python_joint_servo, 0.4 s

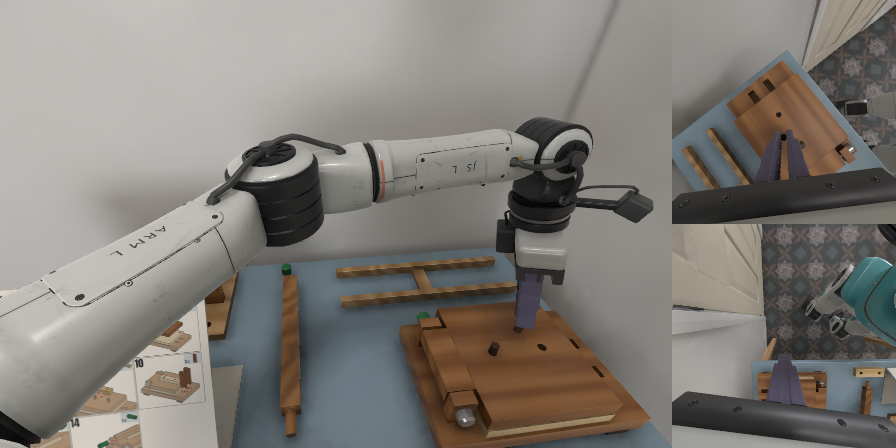R joints 125 60 -86 116 -57 112 -142, 329 -264 328, 0 0 -100, -42 91 -1, 0. L joints 93 -1 -87 53 -83 84 -32, 555 -68 152, 2 -21 -98, -100 -8 0, 10. Torso joints 360. Base. Camera 148 41 528, 73 38 -56, 47 -89 0
right.servo_j([2.185, 1.051, -1.498, 2.028, -1.003, 1.957, -2.477])
right.gripper.move(0.000)
left.servo_j([1.620, -0.013, -1.511, 0.929, -1.456, 1.465, -0.552])
left.gripper.move(0.010)
torso.move(0.360)
base.move(0.000, 0.000, 0.000)

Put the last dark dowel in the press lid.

right.servo_j([2.185, 1.053, -1.497, 2.028, -1.002, 1.956, -2.479])
left.servo_j([1.582, -0.158, -1.503, 0.701, -1.459, 1.410, -0.644])
left.gripper.move(0.000)
